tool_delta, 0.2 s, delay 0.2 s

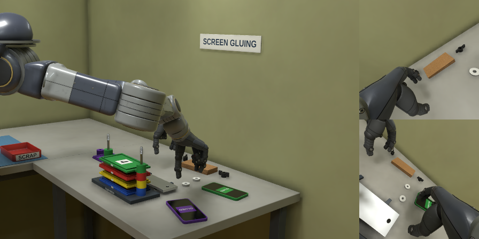R 36 430 1294, 0 100 1, 70 -1 71, 72, tips 15 3 124, 24 90 125, 7 90 125, -10 40 66, -21 39 59. L -44 424 1524, 1 100 -3, -70 -1 -71, 63, tips 15 -8 125, 24 -86 126, 6 -86 125, -10 -40 66, -21 -39 59. Base. Camera 500, 0 20 98, 100 -2 0

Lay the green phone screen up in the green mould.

R501512507500499498499t500500500i500500500m500500500r500500500l500500499 L507486505501497497499t500500500i500500500m500500500l499500500 B500500500
